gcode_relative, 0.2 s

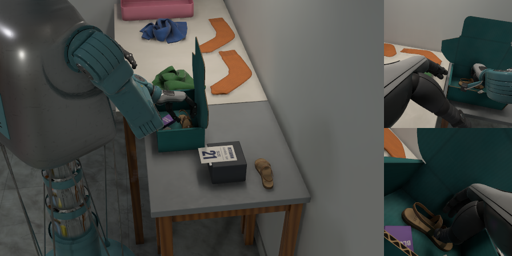R 467 -83 56, 26 -27 -93, 76 -53 37, 37, tips 15 20 124, 21 71 125, 4 72 125. L 361 142 199, -13 -73 -67, -99 17 0, 96, tips 15 12 123, 21 -106 124, 4 -106 125. Base. Camera -546 -1157 1119, 56 57 -60, 72 -70 0

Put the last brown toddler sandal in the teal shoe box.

T1 G91 G1 X-3.9 Y-4.4 Z41.6 A0.5 B-1.0 C-0.5 S21.5
T1 M100 (thumb) 0.8 4.0 -1.0
T1 M100 (index) 0.1 -1.5 -0.2
T1 M100 (middle) 0.0 0.2 -0.2
